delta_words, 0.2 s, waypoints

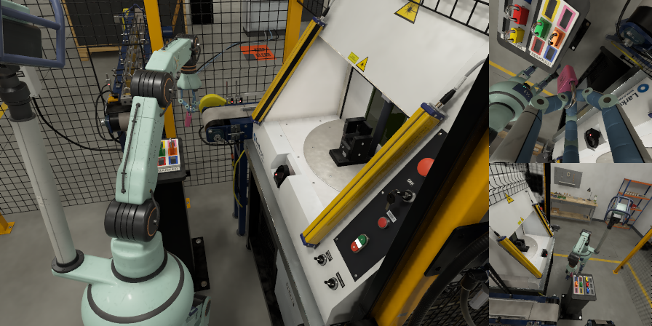R -206 689 1159, -1 98 -18, 97 5 23, 2, tips 0 -3 145, 9 7 145, -9 7 145. Base. Camera 929, 1 64 77, 100 -2 0

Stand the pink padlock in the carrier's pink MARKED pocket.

R left 42 down 16 away 27 tipaway 1 tipright 2 close 2t500504498i500498499m500498500 B500500500
